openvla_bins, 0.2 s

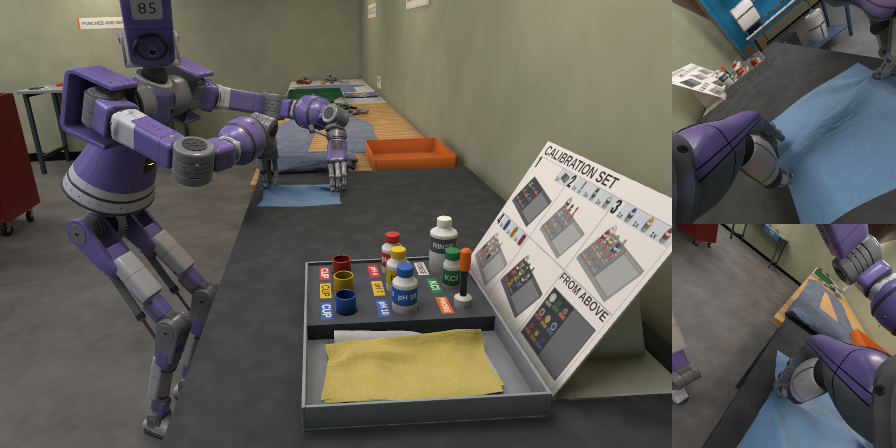R -218 -125 1577, 3 93 36, -4 -36 93, 0, tips 14 43 124, 22 49 125, 7 54 127, -13 47 121. L -6 -130 1617, 3 93 35, -4 -35 93, 51, tips 14 -34 124, 21 -100 126, 4 -100 125, -12 -100 122. Base. Camera 480, -3 -93 -36

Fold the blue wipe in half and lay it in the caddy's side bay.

128 128 128 128 128 128 0 128 128 128 128 128 128 128 128 128 128 128 128 127 132 130 128 128 128 136 128 128 128 128 128 128 128 128 128 128 128 128 128 128 128
